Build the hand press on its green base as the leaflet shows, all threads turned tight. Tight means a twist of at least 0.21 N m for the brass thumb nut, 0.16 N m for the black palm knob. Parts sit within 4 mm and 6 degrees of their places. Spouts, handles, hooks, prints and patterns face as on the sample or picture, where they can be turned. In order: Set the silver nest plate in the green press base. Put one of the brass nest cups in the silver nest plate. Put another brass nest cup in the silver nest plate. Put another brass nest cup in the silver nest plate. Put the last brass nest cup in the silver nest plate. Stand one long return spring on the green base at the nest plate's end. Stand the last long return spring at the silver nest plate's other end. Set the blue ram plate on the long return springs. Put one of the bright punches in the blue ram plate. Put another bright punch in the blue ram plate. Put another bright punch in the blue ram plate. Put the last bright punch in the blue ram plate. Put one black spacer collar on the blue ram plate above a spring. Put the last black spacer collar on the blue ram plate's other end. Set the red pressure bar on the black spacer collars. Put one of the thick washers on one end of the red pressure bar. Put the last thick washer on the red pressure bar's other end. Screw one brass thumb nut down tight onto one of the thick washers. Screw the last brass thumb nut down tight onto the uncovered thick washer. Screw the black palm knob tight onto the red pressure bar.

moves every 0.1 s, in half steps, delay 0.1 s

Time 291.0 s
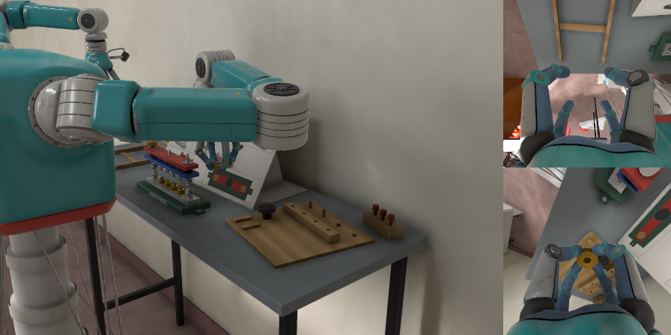C519 R480591524500600500582500557022t500482622i518500622m500518622r482500622e512549461 L390573631500600500599500487067t500540623i540500623m500460623r459500623e317516635

R453468552500420500500e494464574
R453468552500420500500e489458573
R455470551500422500500e487472570
R454474549500424500500e482472568
R460478546502430502500e481468559
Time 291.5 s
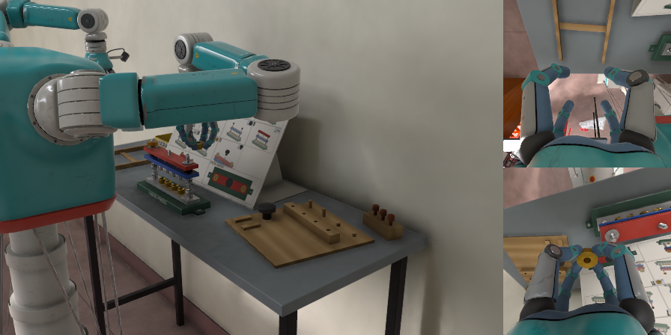C519 R466583540500600500514500599022t500482622i518500622m500518622r482500622e509540481 L390574631500600500599500487067t500540623i540500623m500460623r459500623e317515635

R465488539500440502500e483482548
R476496525500460500500e488496533
R488504512502478500500e493506518
R494504503502490500500e499506504
R498500500
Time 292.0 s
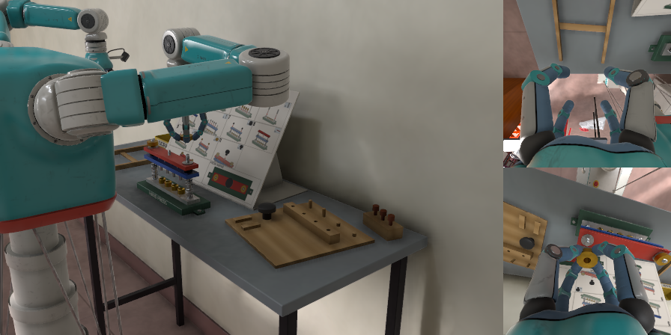C519 R462583545500600500487500599022t500482622i518500622m500518622r482500622e506538489 L390574631500600500599500487067t500540623i540500623m500460623r459500623e317516635

hold
hold
hold
R500504498500490500500
R500512498500476500500
R500520500500458500500
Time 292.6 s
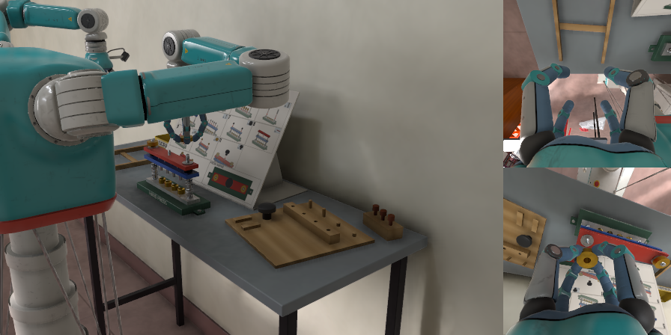C519 R462585546500600500474500597022t500482622i518500622m500518622r482500622e506540489 L390573631500600500599500487067t500540623i540500623m500460623r459500623e317516635

R500526500498448500500
R500524500500460498500
R498516498500476500500
R498512498500488500500
R500512500
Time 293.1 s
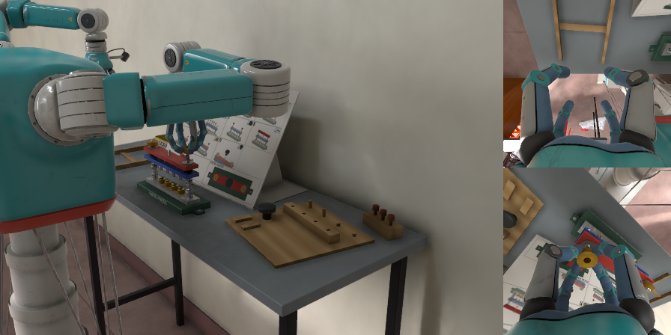C519 R462591546500600500449500586022t500482622i518500622m500518622r482500622e507544489 L390573631500600500599500487067t500540623i540500623m500460623r459500623e317516635

R500512500
R500512498
R500512498
R498510500
R498504500
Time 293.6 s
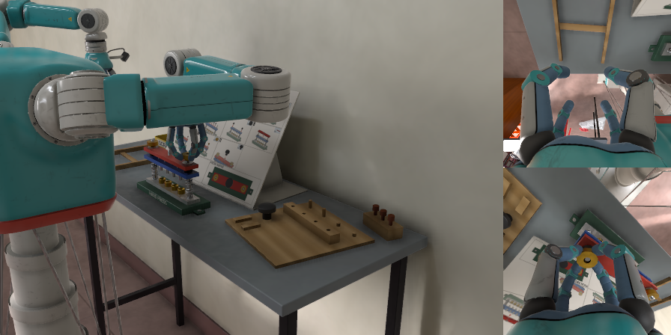C519 R462595546500600499449501586022t500482622i518500622m500518622r482500622e507546489 L390573631500600500599500487067t500540623i540500623m500460623r459500623e317516635

hold
hold
R500498500500544500500t500518490m500475485r525500485
R500498500500588500500t500517491i476500486m500476486r524500486
R500498500500602500500t500516492i477500487m500477487r523500487
R500498500500602500500i478500487m500478487r522500487
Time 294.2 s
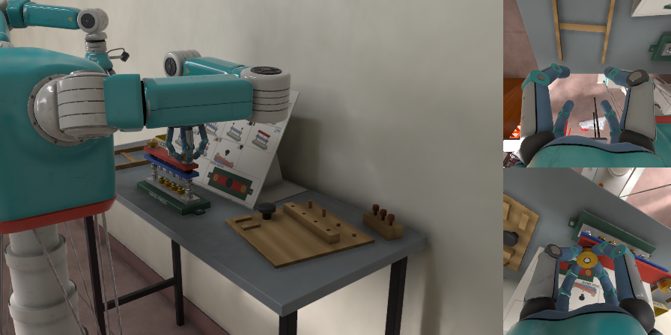C519 R462595545500600499489501599023t500482622i518500622m500518622r482500622e507546489 L390573631500600500599500487067t500540623i540500623m500460623r459500623e317516635

R500498500500602500500t500515492m500478488r522500488
R500498500500602498500i478500488m500479488r521500488
R500498500502602498500
R500498500502604500500i479500488
R500498500500604500500
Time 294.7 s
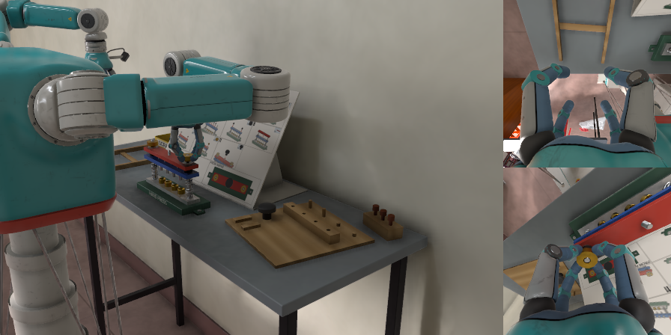C519 R462595545500600500582500557023t500482623i518500622m500518622r482500622e507546489 L390573631500600500599500487067t500540623i540500623m500460623r459500623e317516635

R500498500500602500500m500479489r521500489
R500498500500602500500
R500498500500602500500
R500498500500604498500
R500498500500604498500
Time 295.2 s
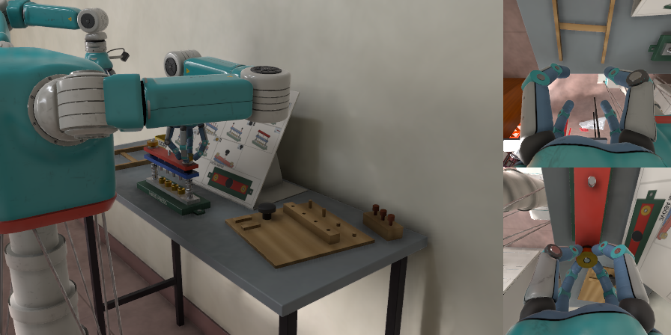C519 R462595546500600499593500464023t500482623i518500622m500518622r482500623e507546489 L390573631500600500599500487067t500540623i540500623m500460623r459500623e317516635

R500498500502602500500
R500498500502602500500
R500498500500602500500
R500498500500602500500
R500498500500604498500
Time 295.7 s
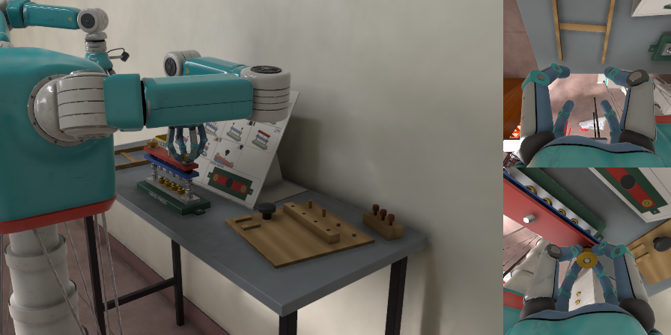C519 R462595546500600500523500403023t500482622i518500622m500518623r482500623e507546489 L390573631500600500599500487067t500540623i540500623m500460623r459500623e317516635

R500498500500604498500
R500498500500602500500
R500498500500602500500
R500498500500602500500
R500498500500602500500
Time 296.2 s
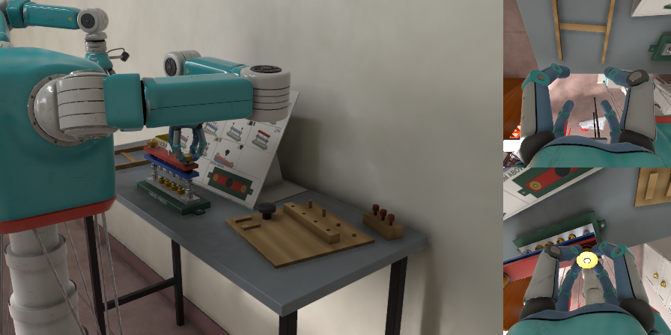C519 R462595546500600499440499420023t500482622i518500622m500518623r482500623e507546489 L390573631500600500599500487067t500540623i540500623m500460623r459500623e317516635

R500498500500604500500
R500498500500604498500
R500498500500602498500
R500496500500602500500
R500496500500604500500
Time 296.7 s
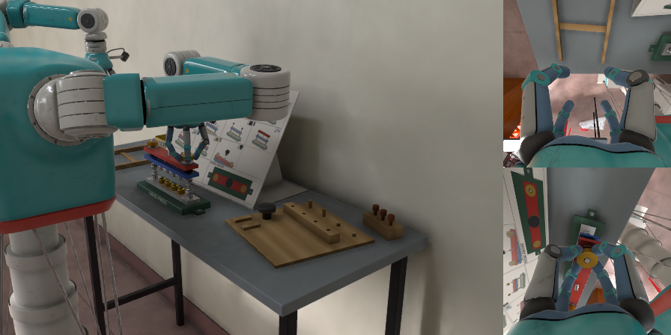C519 R462595545500600499401500515023t500482622i518500622m500518623r482500623e507545489 L390573631500600500599500487067t500540623i540500623m500460623r459500623e317516635

R500498500500596500500
R500496500500558500500
R500496500500520500500
hold
hold
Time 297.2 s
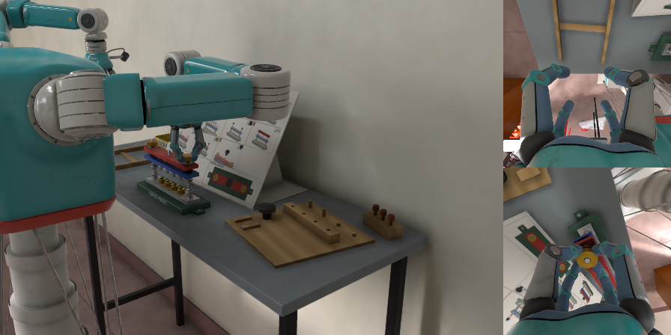C519 R462595545500600499418500558023t500482622i518500622m500518623r482500623e507545489 L390573631500600500599500487067t500540623i540500623m500460623r459500623e317516635

Rt500511495i484500492m500484492r516500492
Rt500504499i494500498m500494498r506500498
Rt500499500i501500500m500501500r499500500
Rt500498500i502500500m500502500r498500500
Rt500497500i503500500m500503500r497500500
Rt500496500i503500500m500504500r496500500
hold
Rr497500500
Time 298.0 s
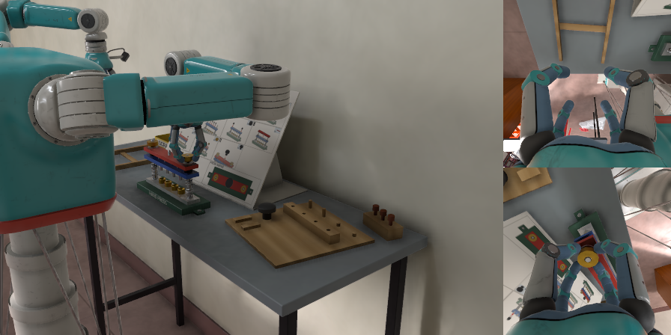C519 R462595546500600499418500557034t500476623i523500623m500524623r477500623e507545489 L390573631500600500599500487067t500540623i540500623m500460623r459500623e317516635

Rt500498500i502500500m500502500r497500500
hold
R498498498500494500500
R498498498500456500500t500499500i501500500m500501500
R498498498500418500500
R500498500500400500500
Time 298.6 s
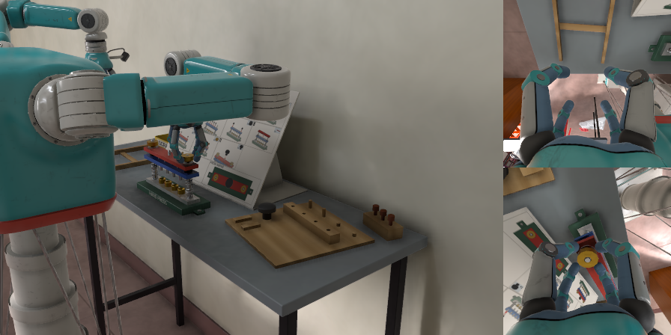C519 R462595546500600499404500529037t500475623i525500623m500525623r475500623e507545489 L390573631500600500599500487067t500540623i540500623m500460623r459500623e317516635

R500498500500398500500
R498498498500396500500
R498498498500396500500
R500498500500398500500
R500496500500398500500
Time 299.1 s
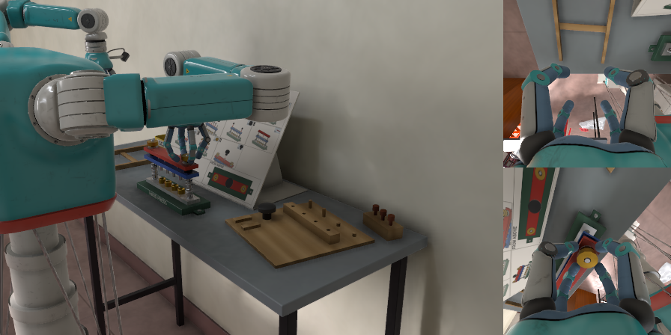C519 R462595546500600499423500436038t500474623i525500623m500526623r475500623e507546489 L390573631500600500599500487067t500540623i540500623m500460623r459500623e317516635

R500496498500396500500
R498498498500396500500
R500498498500398502500
R500498500500396502500
R500496500500396500500
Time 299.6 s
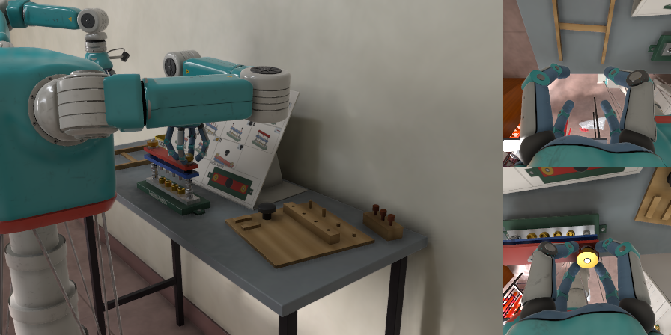C519 R462595546500600499511499401038t500474623i525500623m500526623r475500623e507546489 L390573631500600500599500487067t500540623i540500623m500460623r459500623e317516635

R498496498500398500500
R498498498500398500500
R500498498500396500500
R500498500500396500500
R498498500500398500500
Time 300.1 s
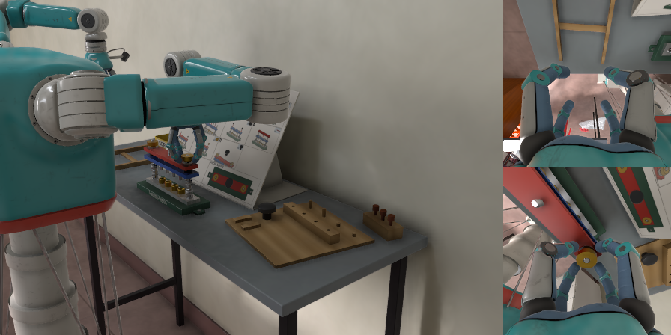C519 R462595546500600499584499445038t500474623i525500623m500526623r475500623e507547489 L390573631500600500599500487067t500540623i540500623m500460623r459500623e317516635

R498498498500398500500
R500496498500396502500
R500496500500396502500
R500498500500398500500
R498498498500398500500
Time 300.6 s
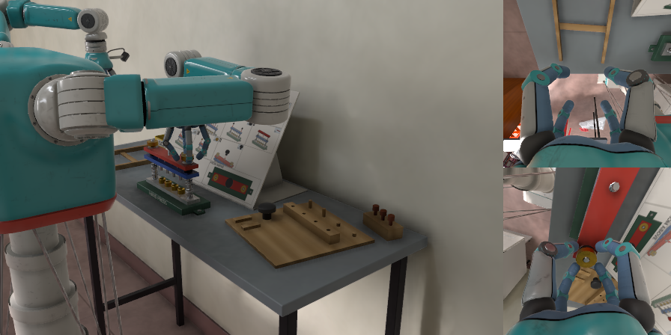C519 R462595546500600500588500548038t500474623i525500623m500526623r475500623e507547489 L390573631500600500599500487067t500540623i540500623m500460623r459500623e317516635

R498498498500396500500
R498498498500396500500
R500498498500396500500
R500498500500396500500
R500498500500398500500
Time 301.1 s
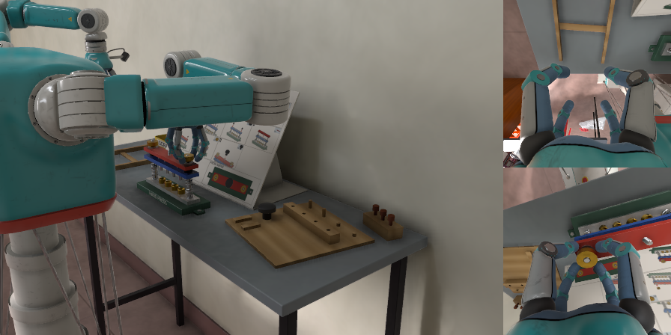C519 R462595546500600500508500600038t500474623i525500623m500526623r475500623e507547489 L390573631500600500599500487067t500540623i540500623m500460623r459500623e317516635

R498498498500398500500
R498496498500404500500
R500496500500440500500
R500498500
R498498498500496500500
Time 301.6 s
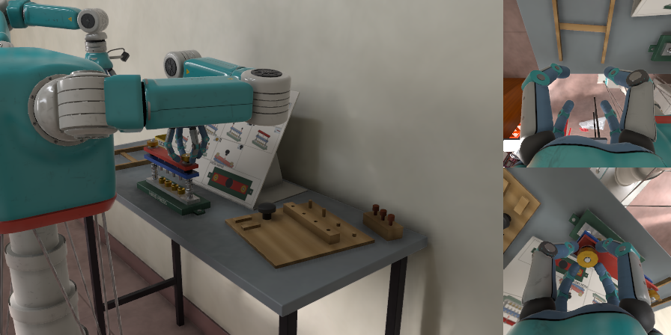C519 R462595546500600500446500584038t500474623i525500623m500526623r475500623e507547489 L390573631500600500599500487067t500540623i540500623m500460623r459500623e317516635

Rt500504500i496500500m500496500r504500500
Rt500510500i490500500m500495500r510500500
Rt500505500i496500500m500495500r505500500
Rt500503500i495500500m500495500r505500500
Rt500499500i501500500m500495500r500500499
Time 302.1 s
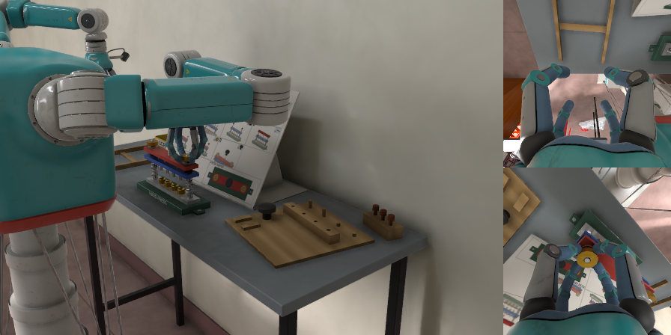C519 R462595546500600500445500584029t500479624i521500624m500521624r479500624e507547489 L390573631500600500599500487067t500540623i540500623m500460623r459500623e317516635

Rt500504498i495500498m500496498r505500498
Rt500511495i486500493m500488494r514500493
Rt500517492i478500488m500480489r522500489
Rt500517491i476500487m500478488r523500487
Ri477500488r522500488
R500496500500508500500t500516492
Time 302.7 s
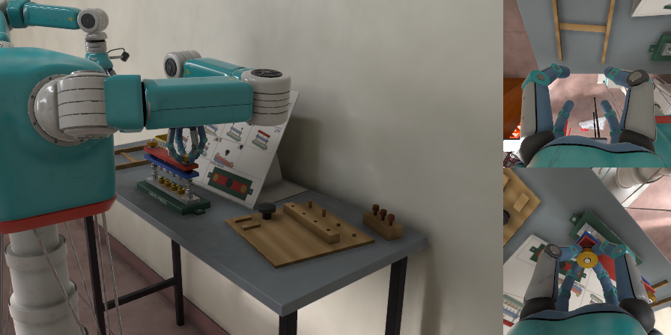C519 R462595546500600500446500584024t500481623i519500622m500519622r482500622e507548489 L390573631500600500599500487067t500540623i540500623m500460623r459500623e317516635

R500496500500544500500
R500496500500582500500
R500496500500600500500
R500496500500604498500
R500496500500604498500e500490500
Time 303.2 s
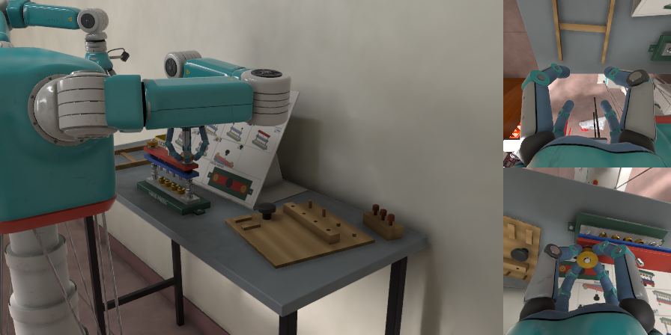C519 R462595545500600499514501599024t500481623i519500622m500519622r482500622e507547489 L390573631500600500599500487067t500540623i540500623m500460623r459500623e317516635

R500496500502604500500
R500494500502604500500
R500494500500602500500
R500496500500602500500
R500494500500604500500
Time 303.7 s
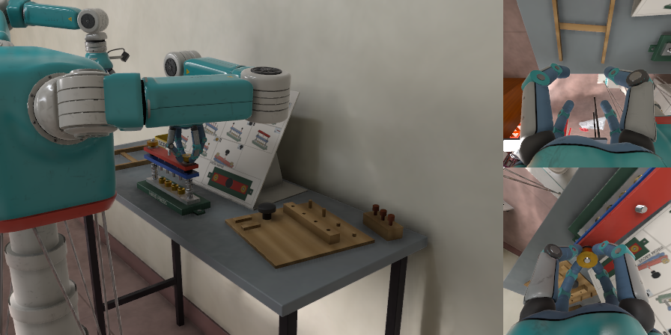C519 R462595545500600499590501543024t500481623i519500622m500519622r482500622e507546489 L390573631500600500599500487067t500540623i540500623m500460623r459500623e317515635

R500494500500604498500
R500496500500604498500
R500494500502604498500
R500494500502604500500
R500494500502602500500
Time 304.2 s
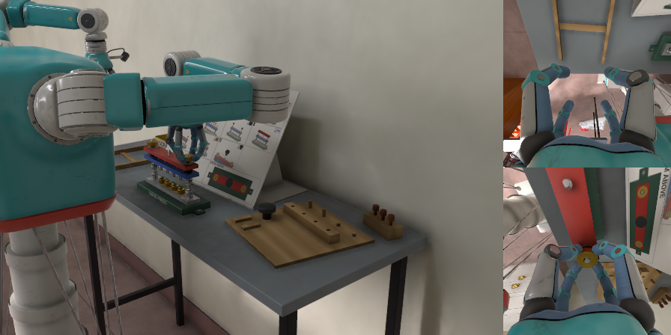C519 R462595545500600500586500449024t500481623i519500622m500519622r482500623e507546489 L390573631500600500599500487067t500540623i540500623m500460623r459500623e317515635

R500494500500602500500i478499489r522499489
R500494500500604500500i478499489r522499489
R500494500500604498500i478499489r522499488
R500494500500604498500i478499488r522499488
R500494500500604500500i478499488r522499488
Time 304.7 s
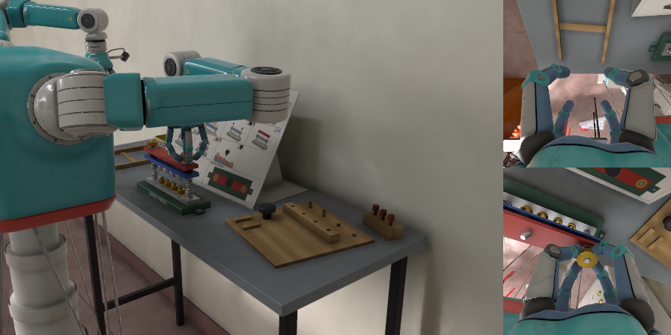C519 R462595546500600499505499400024t500481623i519500623m500519623r481500623e507546489 L390573631500600500599500487067t500540623i540500623m500460623r459500623e317515635

R500494500500604500500i478499488r522499488
R500494500500604500500i478499488r522499488
R500494500500602498500i478499488r522499488
R500494500500602498500i478499488r522499488
R500494500500604500500i478498488r522498488
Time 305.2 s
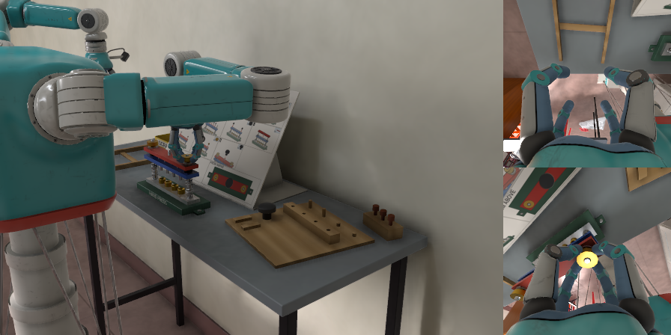C519 R462595546500600499414500448024t500482623i519500623m500519623r482500623e507546489 L390573631500600500599500487067t500540623i540500623m500460623r459500623e317515635

R500494500500604500500i478498488r522498488
R500494500500604500500i478498488r522498488
R500494500500604498500i478498488r522498488
R500494500500604498500i478498488r522498488
R500494500500596500500i478498488r522498488
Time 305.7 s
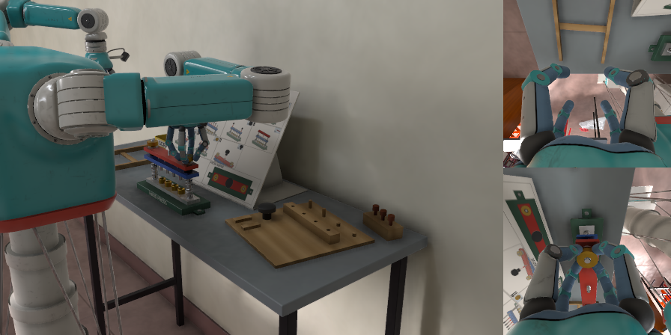C519 R462595546500600499406500534024t500481623i519500623m500519623r482500623e507546489 L390573631500600500599500487067t500540623i540500623m500460623r459500623e317515635

R500494500500560500500i478498488r522498488
Ri478498488r522498488
Ri478498488r522498488
Ri478498488r522498488
Rt500512495i483499492m500484492r517499492
Rt500504499i494499498m500494498r506499498
Rt500499500i501500500m500501500r499500500
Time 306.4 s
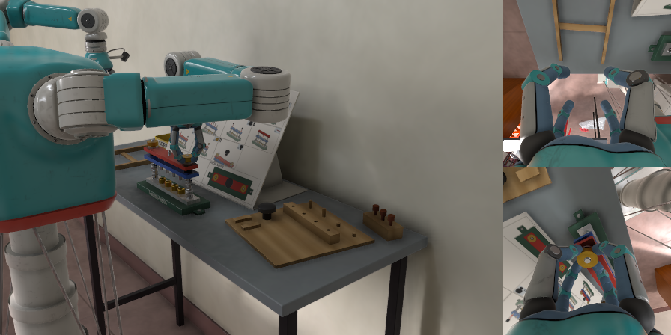C519 R462595546500600499418500558024t500481623i519500623m500519623r482500623e507546489 L390573631500600500599500487067t500540623i540500623m500460623r459500623e317515635

Rt500498500i502500500m500502500r498500500
Rt500497499i502500499m500503499r497500499
Rt500496499i503500499m500504499r496500499
Rt500496500i504500499m500504500r495500500
Ri503500500
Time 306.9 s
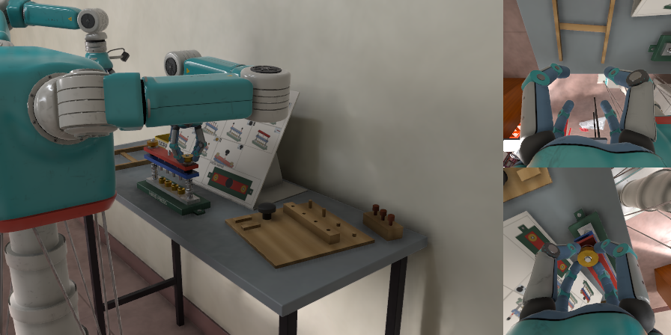C519 R462595546500600499418500557033t500477623i523500623m500523622r478500622e507546489 L390573631500600500599500487067t500540623i540500623m500460623r459500623e317515635

R498498498500494500500
R498498498500456500500
R498498498500416500500
R500498498500400500500r499500500
R500498498500398500500
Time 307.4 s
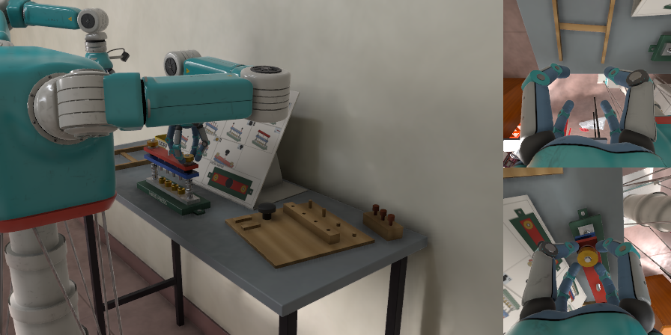C519 R462595546500600499402500519037t500475623i526500623m500525623r475500623e507546489 L390573631500600500599500487067t500540623i540500623m500460623r459500623e317515635

R498496498500398500500
R498496500500398500500
R500498500500396500500
R500498498500396500500
R500498498500398500500
